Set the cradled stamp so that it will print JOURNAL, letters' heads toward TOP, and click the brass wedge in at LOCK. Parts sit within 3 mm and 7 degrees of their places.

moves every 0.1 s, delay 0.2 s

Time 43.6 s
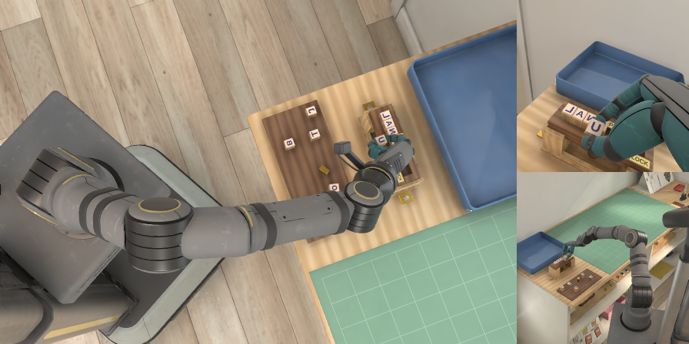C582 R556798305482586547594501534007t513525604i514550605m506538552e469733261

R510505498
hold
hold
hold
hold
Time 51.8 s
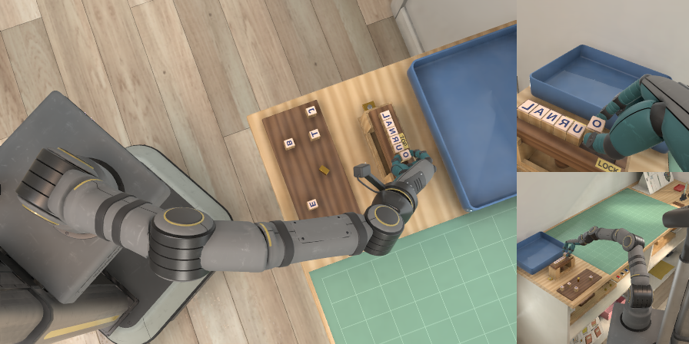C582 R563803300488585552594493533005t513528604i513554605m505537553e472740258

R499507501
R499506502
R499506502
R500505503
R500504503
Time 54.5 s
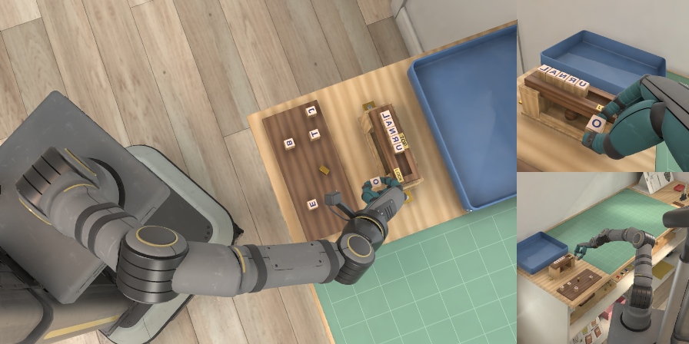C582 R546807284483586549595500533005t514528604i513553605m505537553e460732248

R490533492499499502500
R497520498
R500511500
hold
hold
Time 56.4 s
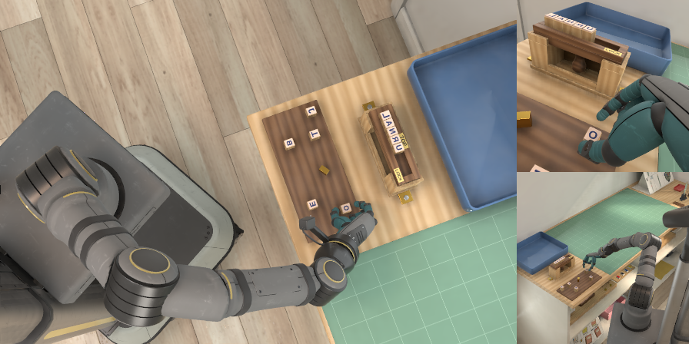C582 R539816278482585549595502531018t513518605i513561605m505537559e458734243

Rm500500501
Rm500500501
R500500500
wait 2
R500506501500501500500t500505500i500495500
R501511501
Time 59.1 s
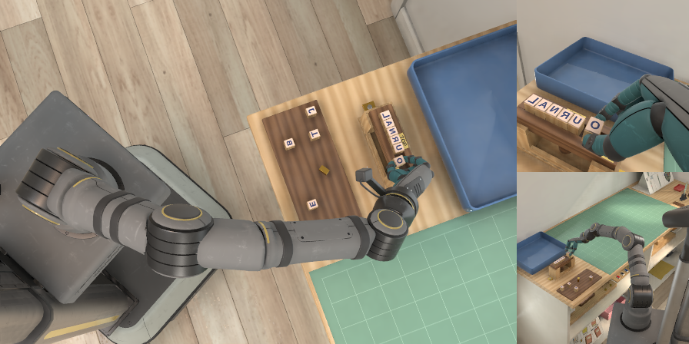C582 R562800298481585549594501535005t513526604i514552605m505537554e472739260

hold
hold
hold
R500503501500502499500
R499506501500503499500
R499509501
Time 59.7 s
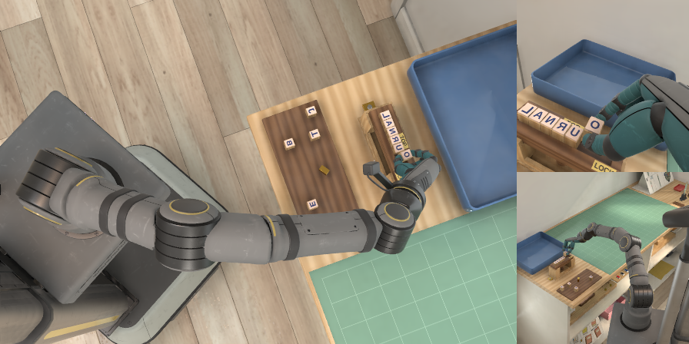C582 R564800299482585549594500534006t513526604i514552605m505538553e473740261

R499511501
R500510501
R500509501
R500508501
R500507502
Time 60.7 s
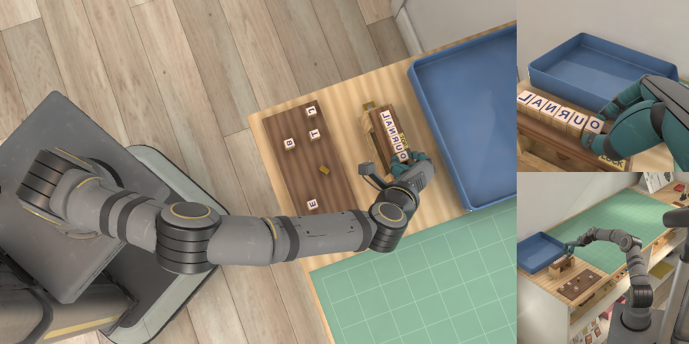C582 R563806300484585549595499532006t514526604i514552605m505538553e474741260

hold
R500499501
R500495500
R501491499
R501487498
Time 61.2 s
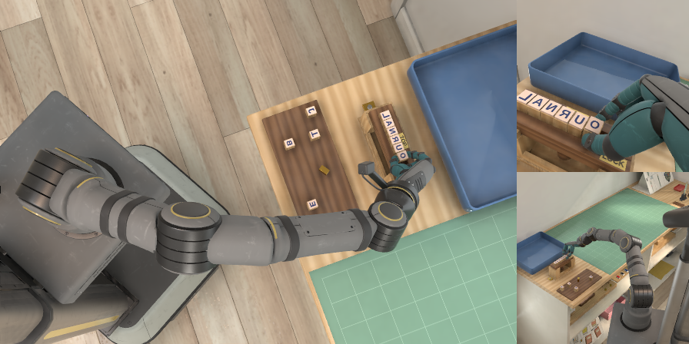C582 R563806300484585549595499532006t514526604i514552605m505538553e474741260

R501485498
R501485499
R501489499
hold
R500498500
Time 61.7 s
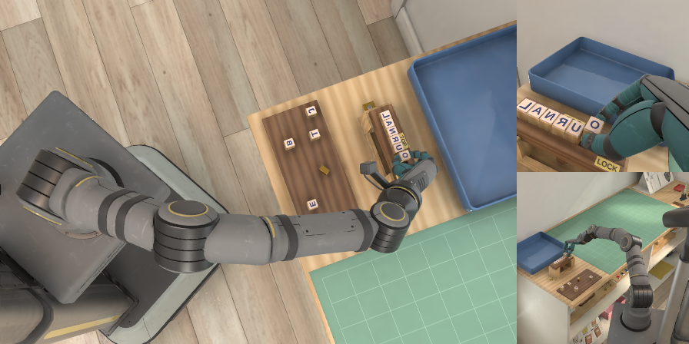C582 R564801299484585549595499532006t514526604i514552605m505538553e473739261

hold
hold
R499502501499499499500
R499505501499498498500
R499508502
R499510502
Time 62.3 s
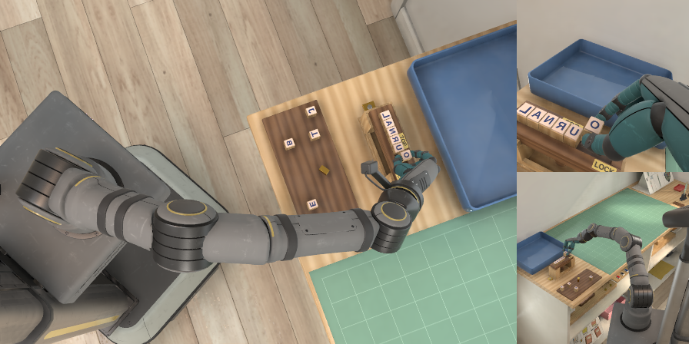C582 R564801299484586549594499533006t514526604i514552605m505538553e472739261

R500510502
R500509501
R500508501
R500507501
R499506502
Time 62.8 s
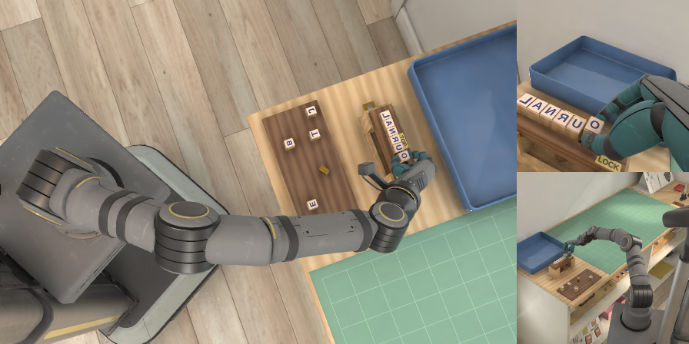C582 R563805300485586548594498534006t514526604i514552605m505538553e473741260

R499505502
hold
R500502502
R500502502
hold
hold
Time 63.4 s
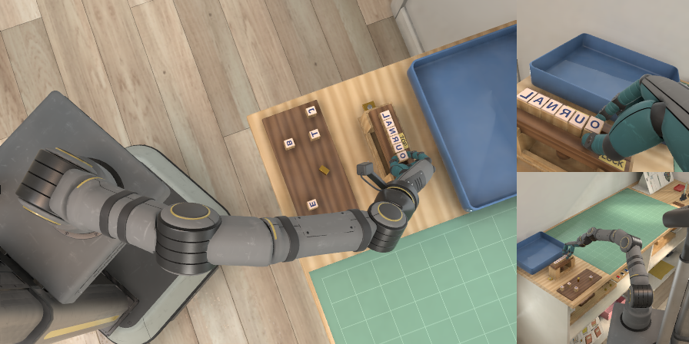C582 R563806300484586548594498534006t514526604i514552605m505538553e473741260

R500499501
R500496500
R501491499
R501486498
R501484498
R500485499
hold
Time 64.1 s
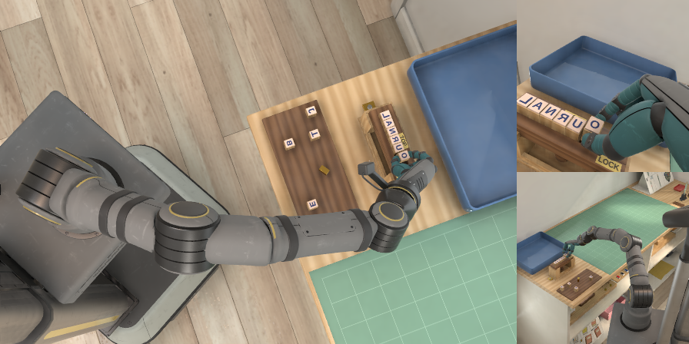C582 R563803300485586548594498534006t514526604i514552605m505538553e473740260

R501494500
hold
hold
hold
R500503501
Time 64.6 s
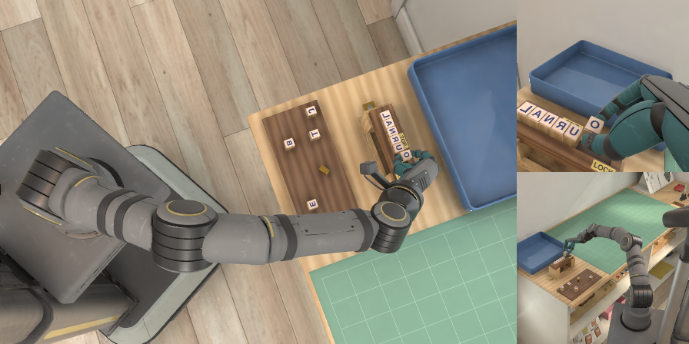C582 R564800299484586548594498534006t514526604i514552605m505538553e472739261

R501506502500501500500
R500509502
R500510502
R500510501
R500509501
R500508501
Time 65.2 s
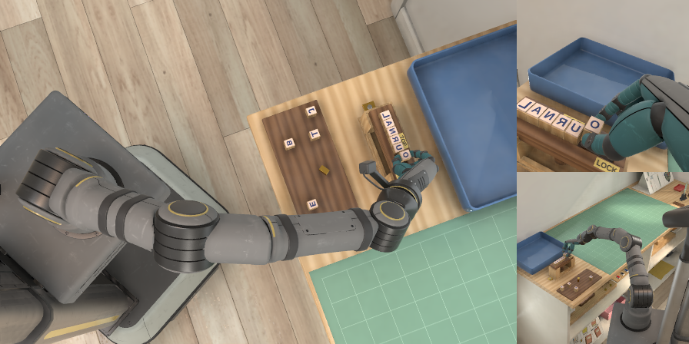C582 R564804300485586549594498533006t514526604i514552605m505538553e473740260

R500507501
R499506502
R499506502
R500506503
hold
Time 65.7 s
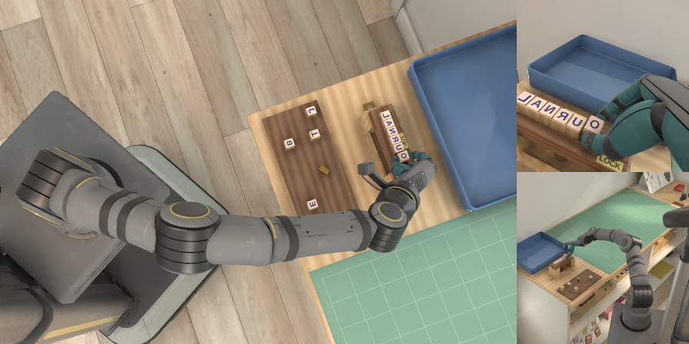C582 R564806300485586549594498533006t514526604i514552605m505538553e473741260

hold
hold
R500499501
R500496500
R501491499
R501487498
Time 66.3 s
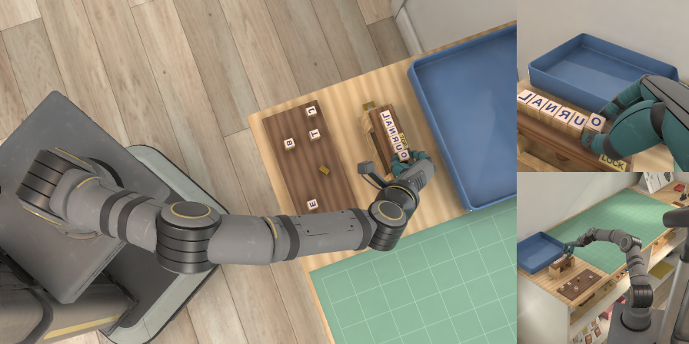C582 R564806300485586549594498533004t514527604i514551605m505538553e474741260

R501485498
R500486499
R500489499
hold
hold
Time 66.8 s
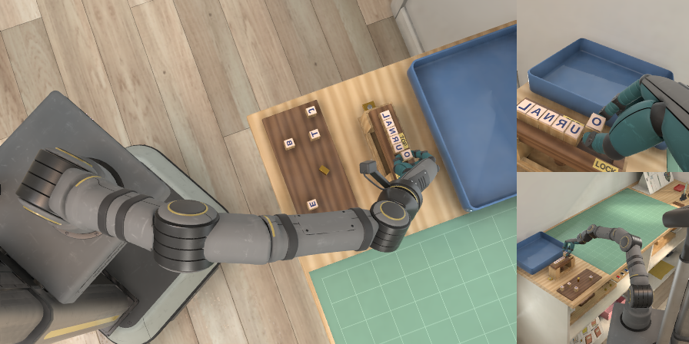C582 R564801300485586549594498533003t514528604i514551605m505538553e473739261

Ri501489497
hold
hold
R498494498
R493490494
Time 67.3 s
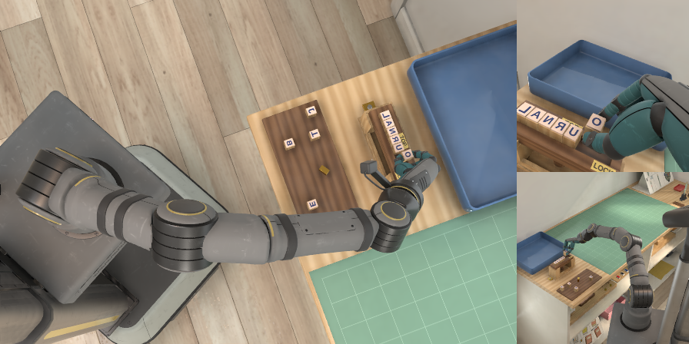C582 R564800299485586549594498533003t514528604i514550605m505538553e472739261

R481494484
R469503474
R459516465500500501500
R455526461
R456536462499499502500
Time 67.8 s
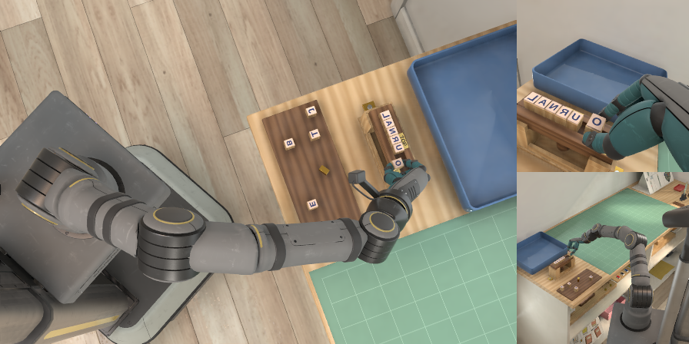C582 R556800292485586549595498533002t514528604i514549605m505538553e466733255

R459542466499499502500e481506469
R469545474
R479544483
R489536491
R495526497500500501500
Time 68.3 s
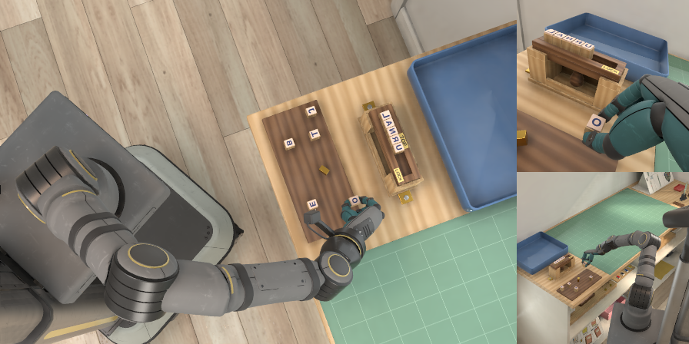C582 R540817279483586548594500533002t514529604i514549605m505538553e459735243

R498515500
R500508500
R500504500
hold
hold
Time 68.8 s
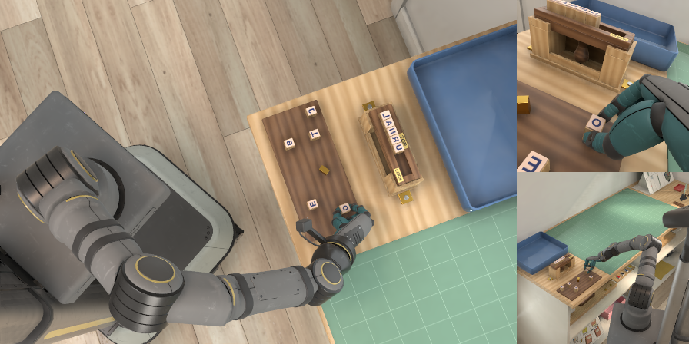C582 R539824278483586548594500533001t514529604i514548605m505538553e460739241

Rt500507498i501493497
R501501501t500503499i500497499
Rt500499500i500501500
hold
Rt500499500i500501500
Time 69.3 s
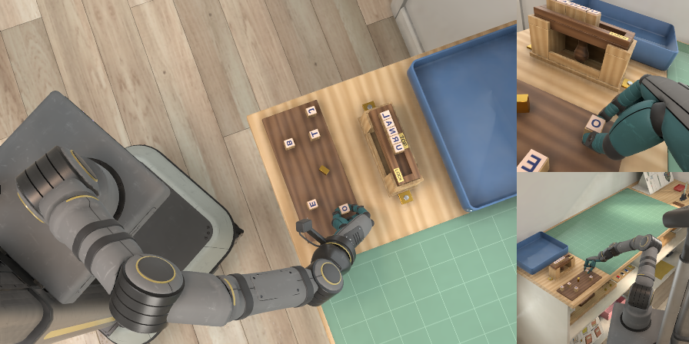C582 R539824278483586548594500533003t514528604i513549605m505538553e460739241

R500499501t500499500i500501500
R500492501t500495500i500506500m500500501
R500483500t499490500i499511500m500500503
R500475500500499500500m500499504
R500474500501498501500t499496500i499505500m500500505
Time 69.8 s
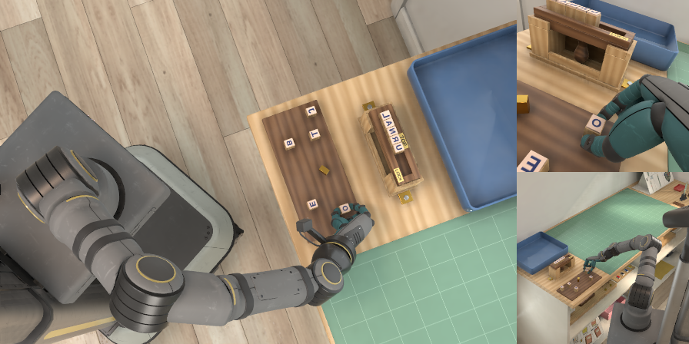C582 R539822278483586548594500533013t514522604i513557606m505538554e459738241

R500486501m500500505
R501500501501498500500i500499500m500500505
R501508501501499500500m500500502
Rm500500502
hold
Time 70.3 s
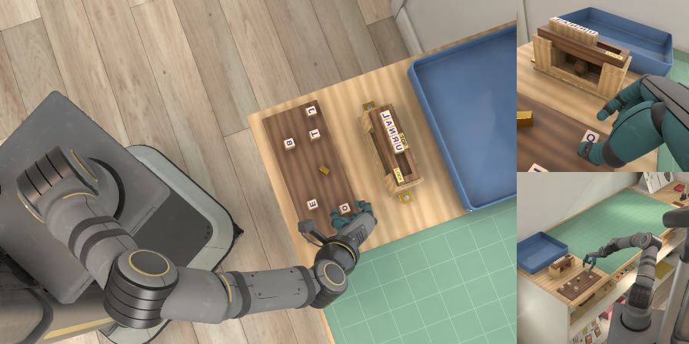C582 R539818278481585549594500535019t513517604i512561606m505537561e459736242

hold
hold
R499506501500501500500t500505500i500494500
R498511501
R498513501i500494500
R499511500t500504500i501494500
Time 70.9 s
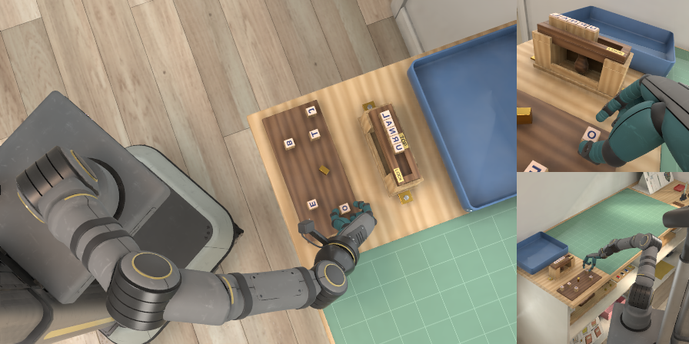C582 R539820278482585549594500535013t513521604i513557606m505537562e459737241

R500507500i501494500
Rt500503500i501494500
Rt500499500i500498499
R500500501t500504499i500494498m500500499
Rt500509498i501491497m500500497
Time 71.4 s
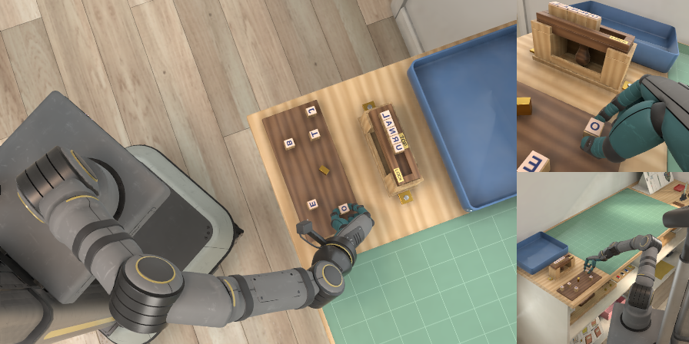C582 R538823278482585549594500535008t513523605i513551606m505537562e460739241

R500498501t501512497i502490497
R501490501m500500497
R503478503t501512497i502489497m500500497
R512463511t501511497i501489496
R523453522m500500497
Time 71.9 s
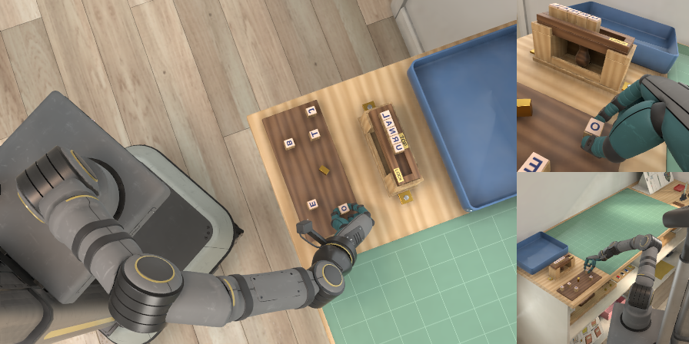C582 R539820278482585549594500534006t513524604i514550606m506537558e459738241

R538452534
R547457542
R550467544m500500498
R546476541
R536488532
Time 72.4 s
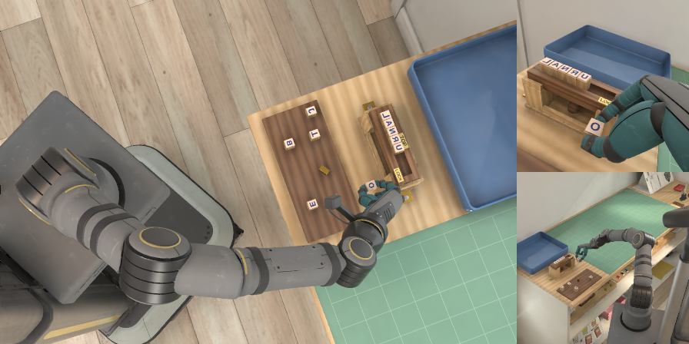C582 R551804289481585549594501535006t513524604i513550605m506537555e463733250

R524496522m500501498
R513501512
hold
hold
hold
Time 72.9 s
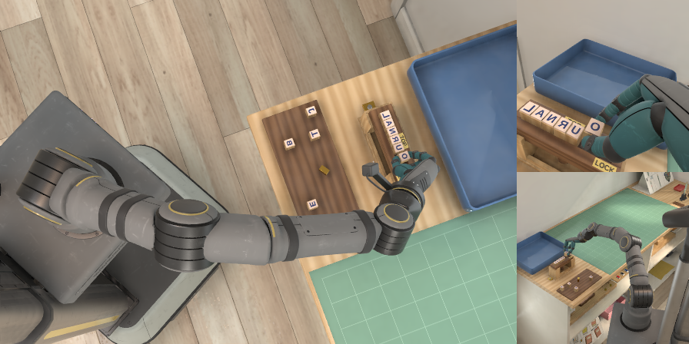C582 R563800299481585549594501535007t513524604i513550605m506538553e473740261

hold
R501503501500501499500
R501507502500502499500
R501511503
R500512503
R500511502500501500500
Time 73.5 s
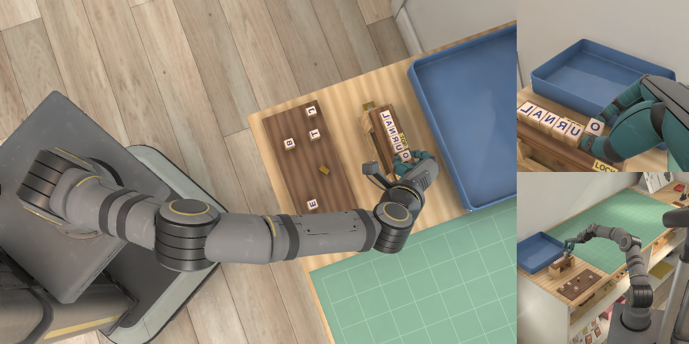C582 R564802300483585549594500533007t513524604i513550605m506538552e473740261

R500509501
R500507501
R500506501
R500505502
R500505502
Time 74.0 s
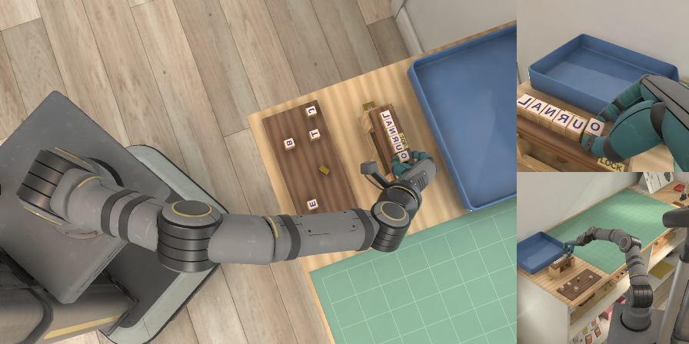C582 R564805300483585550595500532007t513524604i513549605m506538552e474742261

R500503502
R500503502
hold
hold
R500500502
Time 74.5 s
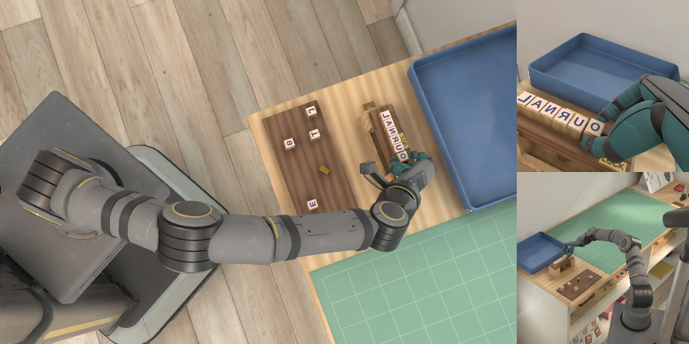C582 R564806300483585550595500532007t513524604i513549605m506538552e474742261

R500497501
R500492500
R501487499
R501484498
R501485498
R500490499
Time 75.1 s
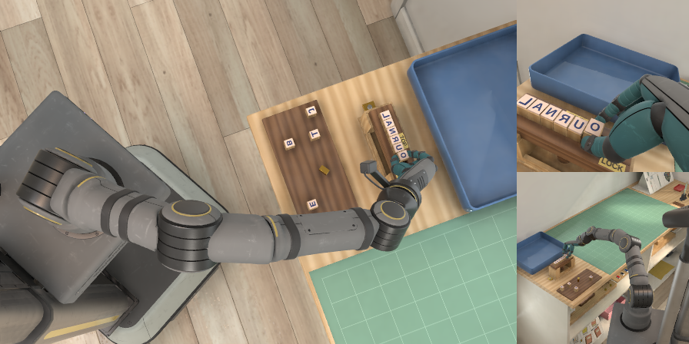C582 R564804300483585549595500532007t513524604i513549605m506538552e474741261

hold
hold
hold
R500502501
R500504501500499500500
R500508502
